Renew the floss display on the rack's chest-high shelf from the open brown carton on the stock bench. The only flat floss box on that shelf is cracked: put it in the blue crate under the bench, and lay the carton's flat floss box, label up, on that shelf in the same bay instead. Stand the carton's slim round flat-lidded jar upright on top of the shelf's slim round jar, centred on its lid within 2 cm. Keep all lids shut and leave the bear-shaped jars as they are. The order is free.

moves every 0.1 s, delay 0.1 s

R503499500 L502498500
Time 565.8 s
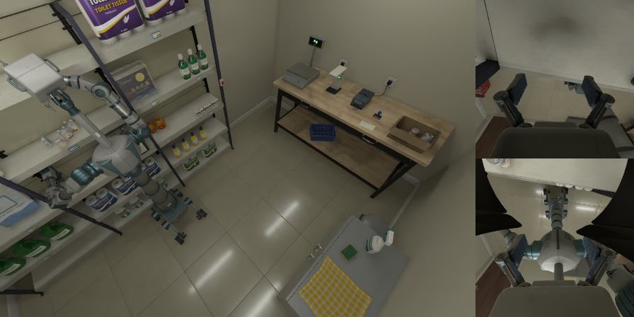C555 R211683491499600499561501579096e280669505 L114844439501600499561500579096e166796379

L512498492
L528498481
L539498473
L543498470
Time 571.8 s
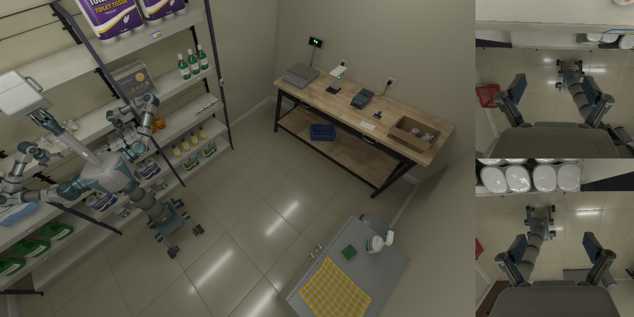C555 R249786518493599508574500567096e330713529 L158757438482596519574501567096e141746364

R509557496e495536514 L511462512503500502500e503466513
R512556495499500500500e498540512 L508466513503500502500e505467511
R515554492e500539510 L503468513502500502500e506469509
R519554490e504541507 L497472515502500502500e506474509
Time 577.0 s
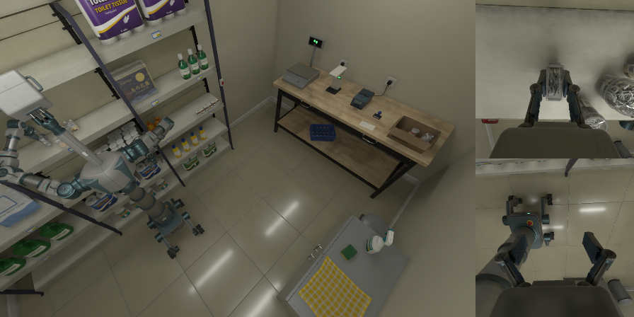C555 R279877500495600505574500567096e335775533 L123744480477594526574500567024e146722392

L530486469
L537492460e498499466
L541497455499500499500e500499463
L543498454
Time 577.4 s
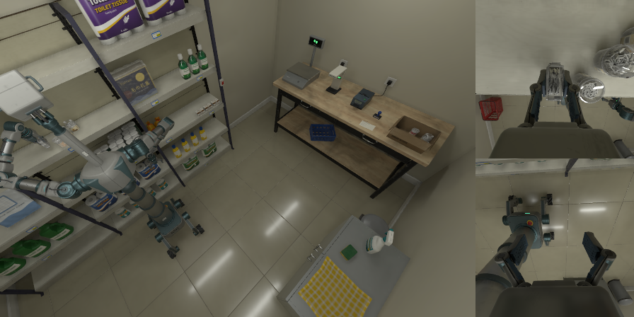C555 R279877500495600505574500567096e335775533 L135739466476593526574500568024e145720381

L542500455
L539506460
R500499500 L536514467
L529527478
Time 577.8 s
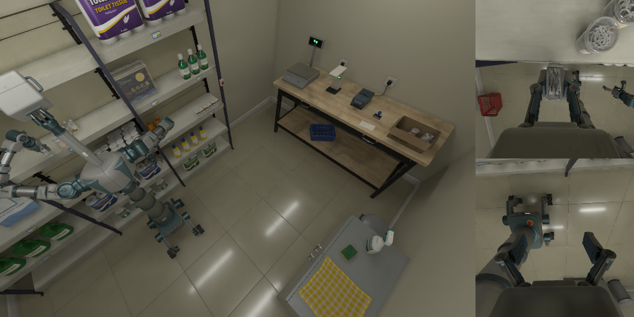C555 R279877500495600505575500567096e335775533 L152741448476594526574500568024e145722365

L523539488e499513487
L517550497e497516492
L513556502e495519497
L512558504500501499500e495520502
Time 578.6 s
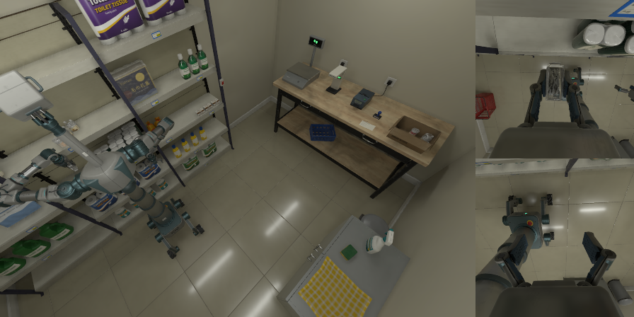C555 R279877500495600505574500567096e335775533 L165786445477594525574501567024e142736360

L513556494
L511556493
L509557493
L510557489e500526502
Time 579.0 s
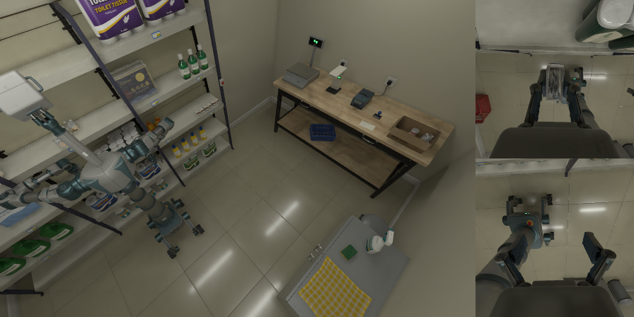C555 R279877500495600505574500567096e335775533 L170811442477594525574501567024e141747362

L512557484e501525499
L516555479
L519554475
L520551473
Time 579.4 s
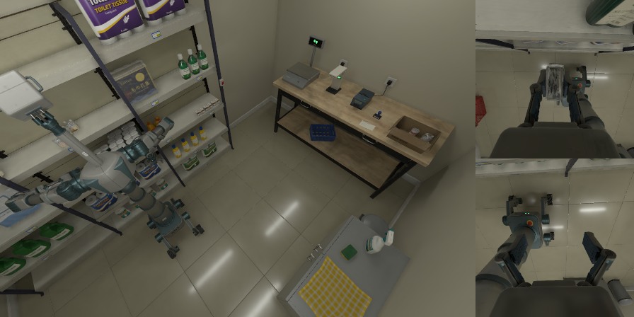C555 R279877500495600505574500567096e334775533 L176836435477594525574500567024e141759362

L519550474
L517551476e506526499
L516553478e506526503
L516554479500500499500e508528504
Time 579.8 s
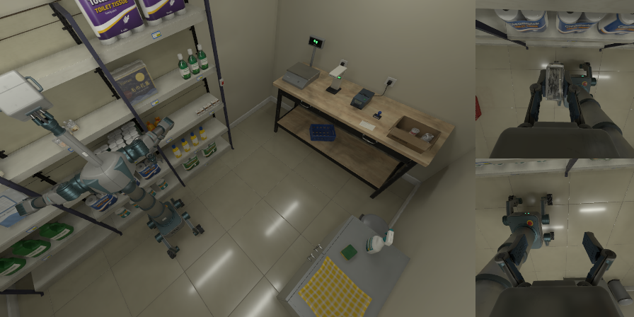C555 R279877500495600505575500567096e334775533 L183859424477594525574501567024e144772360

L515550481
L509529487
L504509494
hold
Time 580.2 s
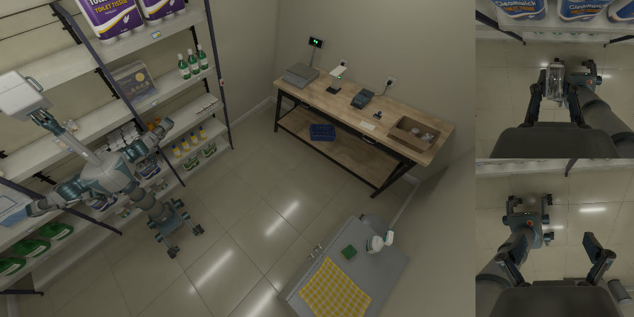C555 R279877500495600505574500567096e334775533 L187876417477594525574500567024e148783361

hold
hold
L500498500
L500498500
L500497501
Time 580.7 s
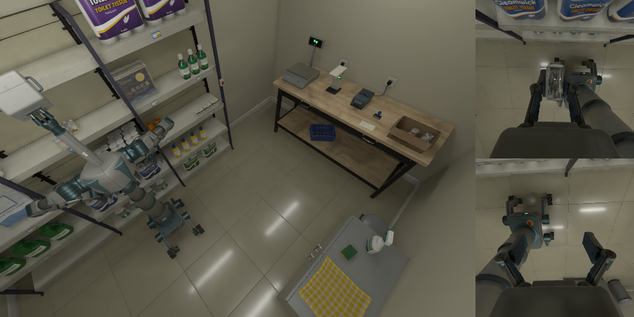C555 R279877500495600505575500567096e334775533 L187876418477594525574500567024e148783361

L500498500
hold
hold
hold
B500498498
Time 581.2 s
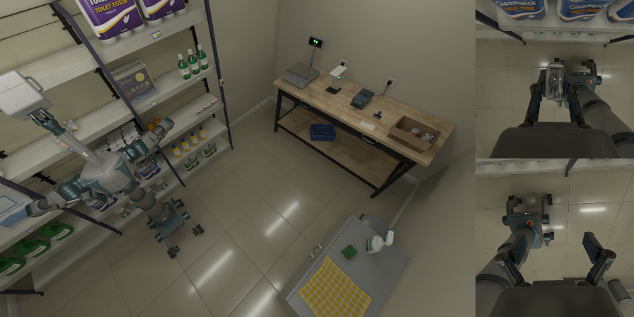C555 R279877500495600505574500567096e334775533 L187876418477594525574500567024e148783361

B498492494
L501498500 B496484487
B494475480
B492467473
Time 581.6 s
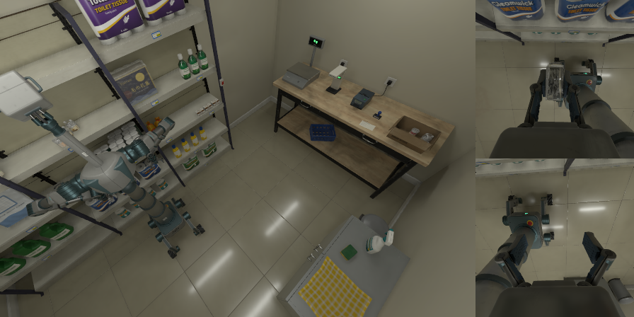C555 R282876500496600506576499565096e340775533 L189876420479594526575499566024e150783365

B490459467
B488453461
B487448457
B485444452
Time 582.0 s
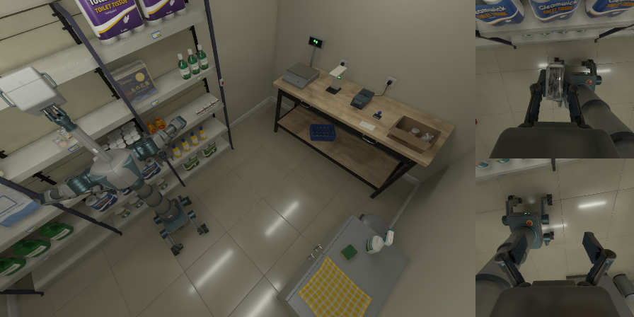C555 R308877508496600506582500558096e368774534 L207876437481594527581500558024e161784386

B483440449
B482436446
B482434444
B481433443
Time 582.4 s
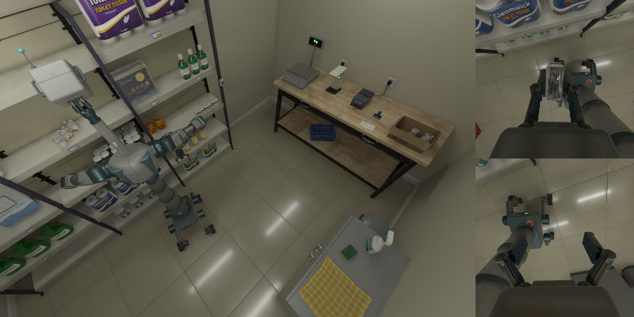C555 R347877513497600506590500544096e409775530 L236876458485594530589500545024e183783414

B481432442
B481433443
B482435445
B483438448
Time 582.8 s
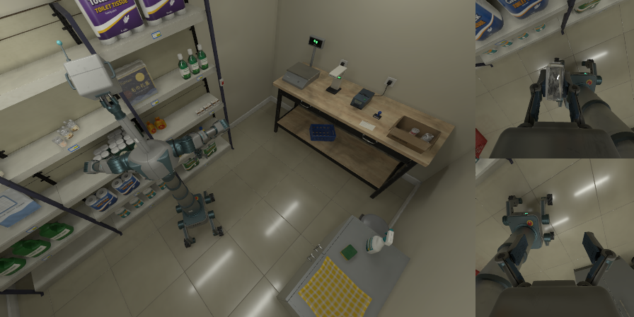C555 R391877511498600507596500528096e455775517 L272876476490594532596500529024e212783441

B484442451
B485447455
B488453460
B490459466
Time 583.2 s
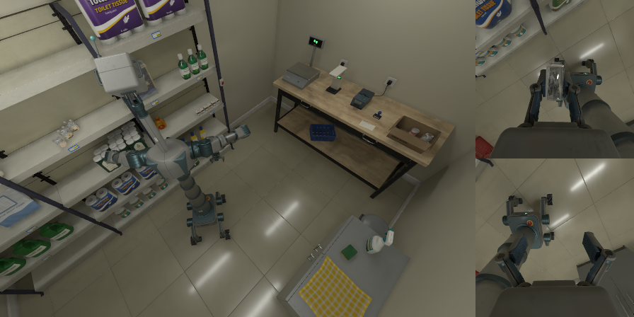C555 R429877503499600507599500514096e493775500 L307876487495594533599501514024e241783461

B492466472
B493474478
B496483485
B498491492
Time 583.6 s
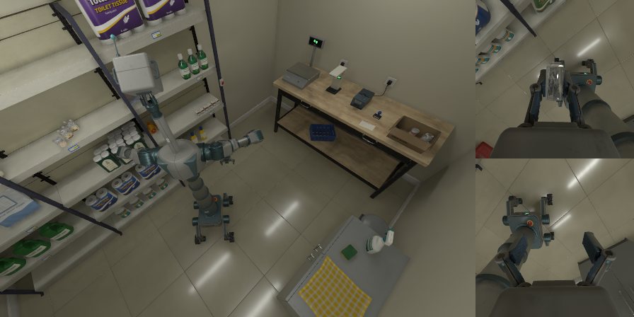C555 R451877496499600507600500505096e513775487 L327876490498594533600501506024e259783470

hold
hold
hold
hold
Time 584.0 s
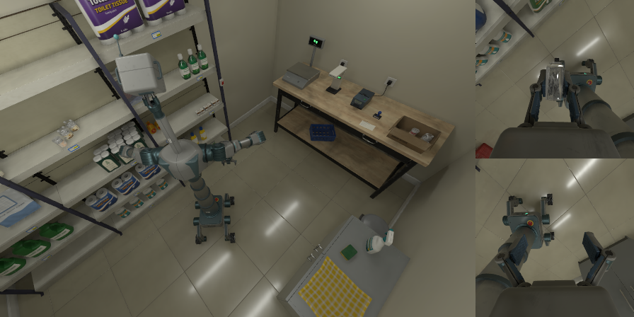C555 R453877495500600507600500503096e516775486 L330876491498594533600500504024e262782471

hold
hold
hold
L500499499 B503498498
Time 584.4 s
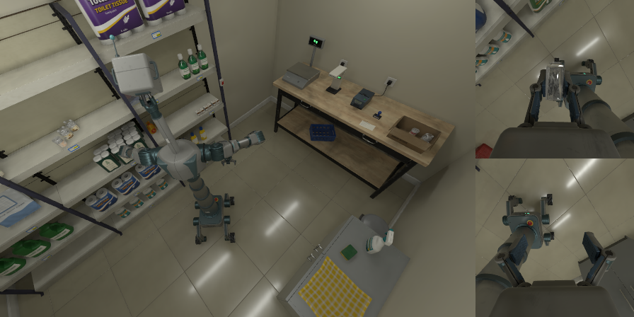C555 R453877495500600507600500504096e517775485 L330876491499594533600500504024e263783472

B506496497
B509493495
B511489493
B514486491
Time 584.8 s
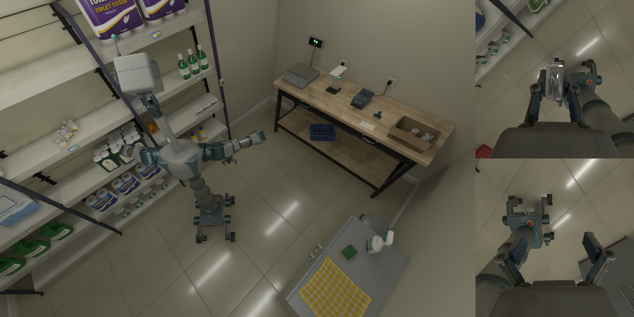C555 R455877496500600507600500503096e519775486 L331876493499594534600500503024e265783475

B517484490
B520481488
B523478487
L501498500 B526476485
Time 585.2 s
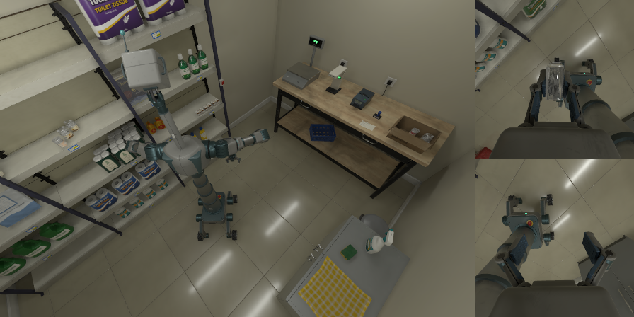C555 R464877502500600507600500500096e527775489 L340876503500594534600500500024e273783487

B528474483
B530471482
R500499499 B533468481
B535466479
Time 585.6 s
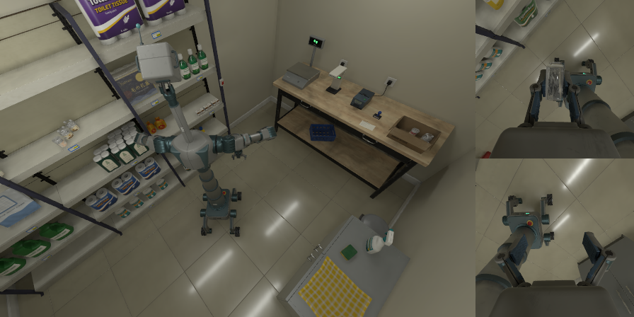C555 R478877510501600507600500495096e541775495 L355876517502594533600500495024e287783505

B537464478
B539462477
B541460475
B543458474
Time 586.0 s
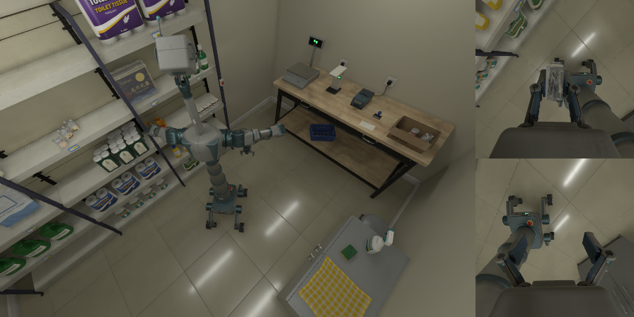C555 R498877521501600507599500488096e560775501 L376876536504594533599500489024e307783528

B545456473
B546455472
B548453471
B549452471
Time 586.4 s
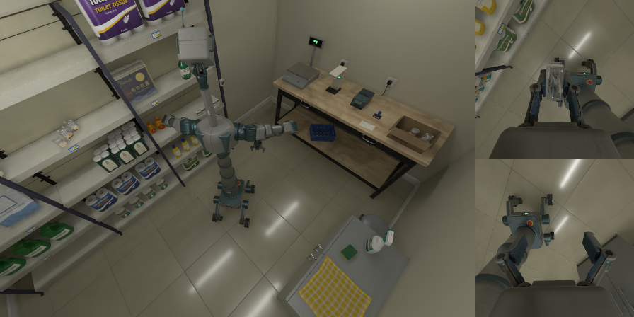C555 R524877531502600507598500480096e584775507 L403876556507594533598500481024e334783554

B550451470
B551450469
B552449469
B553447468
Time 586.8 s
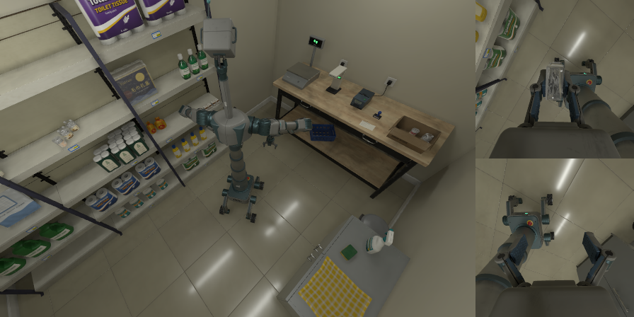C555 R553877541502600507596500471096e611775511 L435876577509594532596500472024e366783581

B552448468
B554447467
B555446467
B555446467
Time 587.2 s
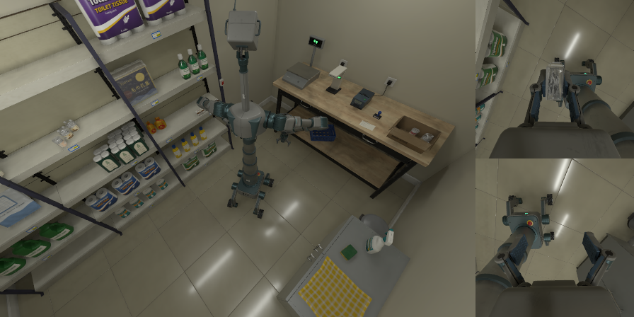C555 R585877548503600507592500462096e640775512 L472876595513594531593500463024e403783606

B554447468
B553447468
B553447468
B553448468
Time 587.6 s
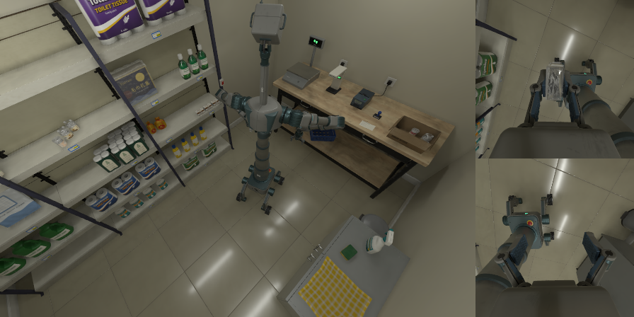C555 R619877552503600506588500453096e670775511 L511876611515594529589500454024e444783628

B553448468
B552449468
B551450469
B549451470
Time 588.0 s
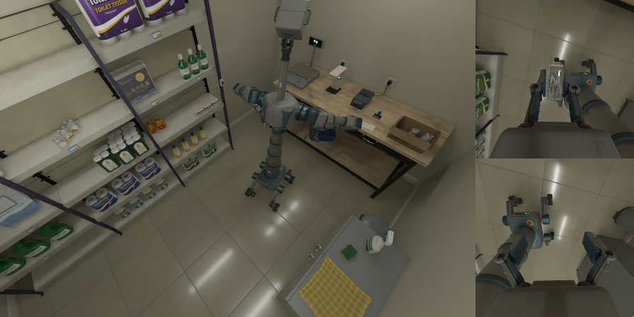C555 R652877553504600506583500445096e698775507 L550876621518594528584500445024e485783645

B549451471
B547454472
B546455472
B544457473
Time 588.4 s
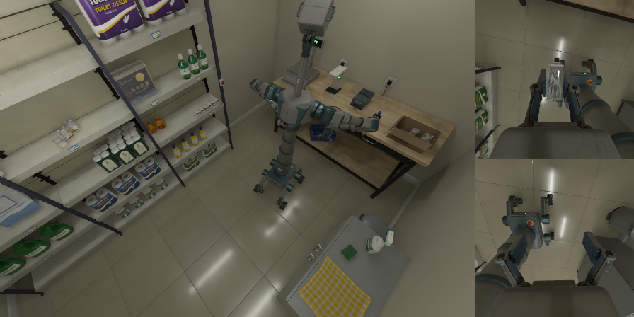C555 R683877551505600506578500437096e725775501 L587876628521594526578500438024e524783657

B543458474
B541460476
B539462477
B537464478
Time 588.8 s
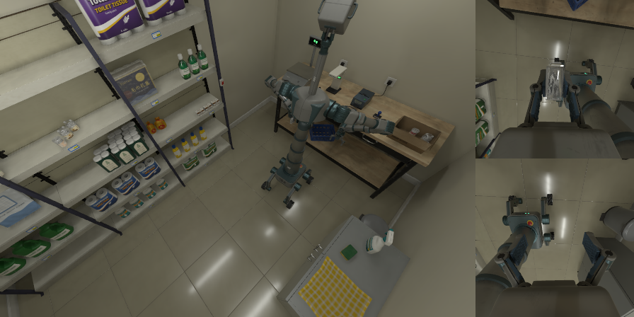C555 R709877546505600505573500432096e747775494 L619876631523594525573500432024e559783665

B534467479
B532469481
B529472482
B527474484
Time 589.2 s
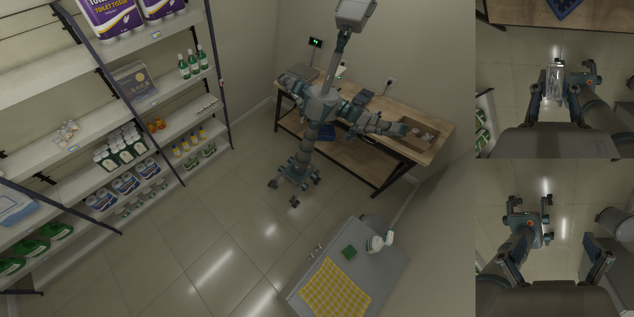C555 R730877541505600505568500427096e765775487 L646876631524594523569500427024e588783669

B525477485
B522479487
B519481488
R498498500 B517484490
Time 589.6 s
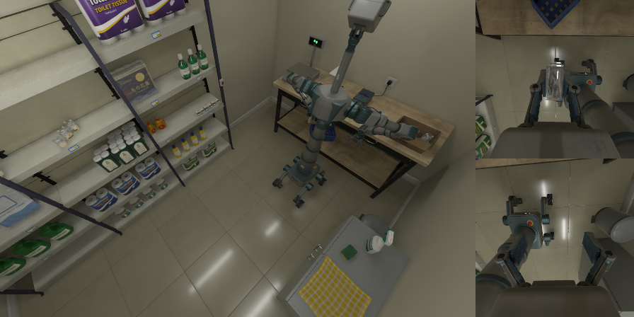C555 R745877537505600505565500424096e777775481 L665876631525594522565500424024e608783672

B514487492
B511490494
B508493495
B505495497
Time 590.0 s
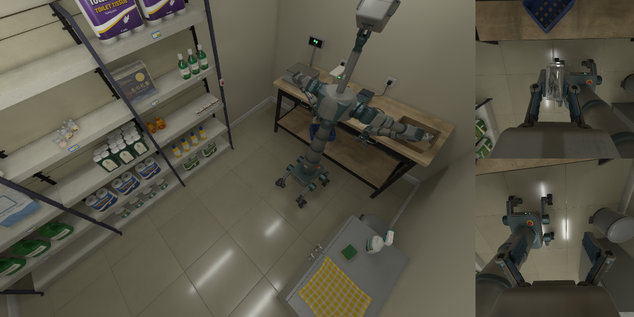C555 R754877534505600505563500422096e784775477 L676876630526594521563500423024e620783672

hold
hold
hold
R499500500e498505496 L499501500e491508495
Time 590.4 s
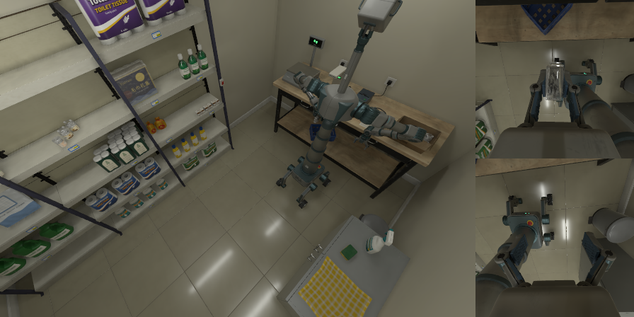C555 R755877533506600505563500422096e785775477 L678876630526594521563500422024e623783672

R499507500e492519487 L500507499e471526485
R499516499e488532481 L499515499e461540477
R499520499e487536482 L498519501e462543475
R500518499e488534484 L498518501e468540476
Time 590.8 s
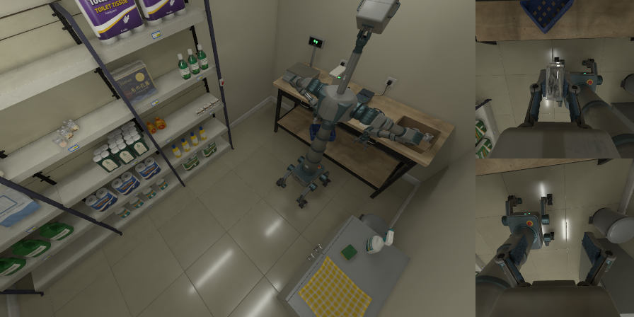C555 R755881534505600504563500422096e782782472 L678880629525595521563500422024e613792667

R500512500e489528485 L499512501e473533477
R500505500e491517489 Le480522479
Re495506494 L499499500
L499499500
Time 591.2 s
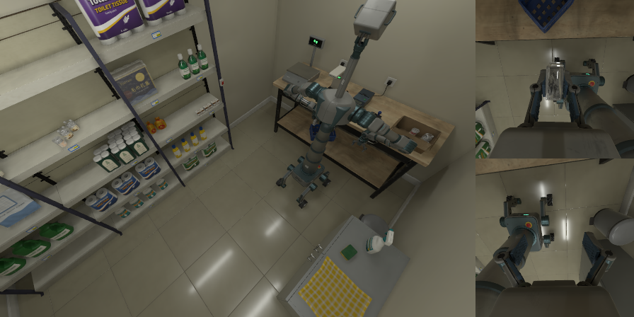C555 R755886534505600504563500422096e777794466 L678886630526594520563500422024e601806658

hold
hold
hold
R499501499 L499501499e499505497
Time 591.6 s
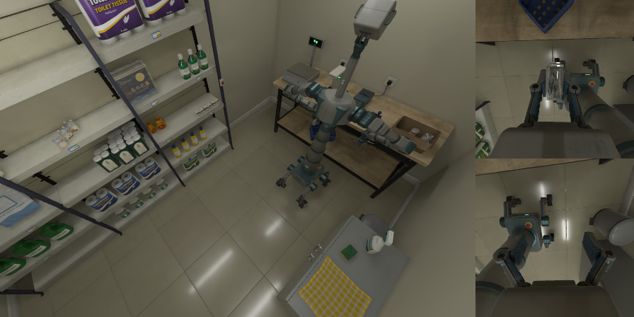C555 R755887534506600504563500422096e777794466 L678886630526594521563500422024e600807657

R499504499 L499504499e497509495
R499507499e498511498 L499508500e497513495
R499510500e498515497 L500510500e498515496
R499514500e498518498 L499514499e498518496
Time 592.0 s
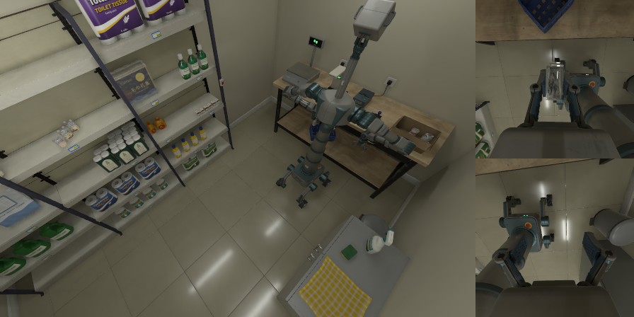C555 R755889533506600504563500422096e776797465 L678888630526594521563500422024e599810656

R500517500e499520499 L499516500e498521496
R499520499e499522499 L499520499e498524496
R499522499e499524499 L500522499e498526496
R499525500e498525500 L499525499e498527495
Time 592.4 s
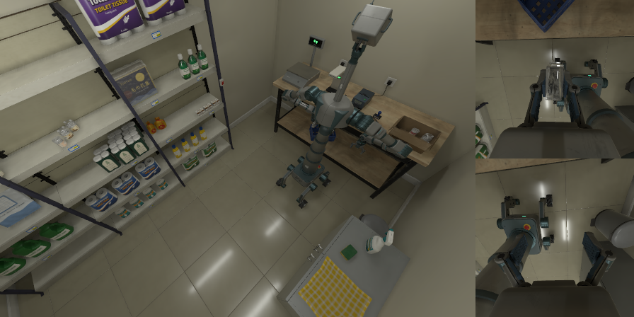C555 R755897533506600504563500422096e776805465 L678896630526594521563500422024e597819654

R499525500e498525500 L499525500e499526495
R499521499e499523499 L499521500e499523497
R500518499e500521499 L499518500e499522498
R500520499e500522499 L499520500e499523498
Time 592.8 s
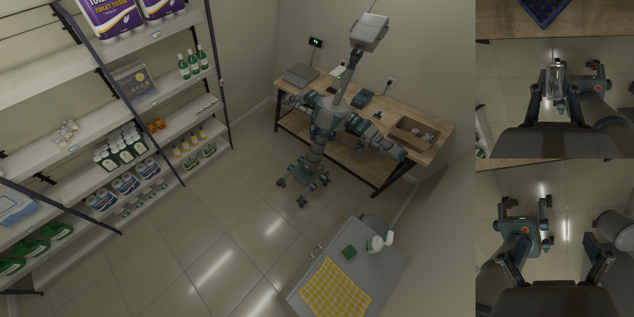C555 R755907533506600504563500422096e775816465 L678907630526594521563500422024e596829652

R500521500e500523500 L499521499e499524498
R499521500e500523500 L499521499e499524498
R499521499e500523499 L499521499500499500500e500524498
R499519499e500522499 L499519500e500523498
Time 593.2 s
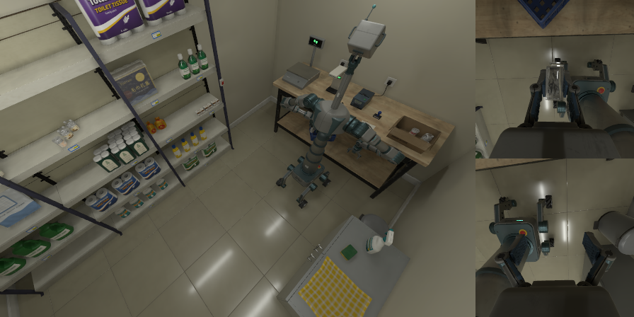C555 R755917534506600504563500422096e775826464 L678916630526594521563500422024e596839652

R499520499e500522499 L499519500e499523498
R499520499e500523500 L499519499e499523499
R499521499e500524500 L500521499e500524499
R499521500e500524500 L499522499e500524498
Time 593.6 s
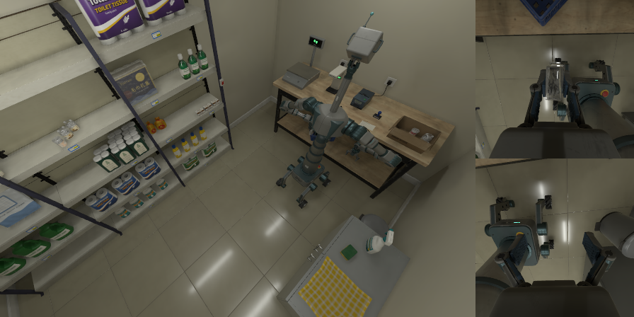C555 R755926533506600504563500422096e775836464 L677925630526594521563500423024e595849651

R499520500e500523500 L499521499e500523498
R499519500e501522500 L499519499e500522499
R499520499500500500500e501522500 L499520500e500523498
R500521499e501523500 L499520500500500501500e500523498
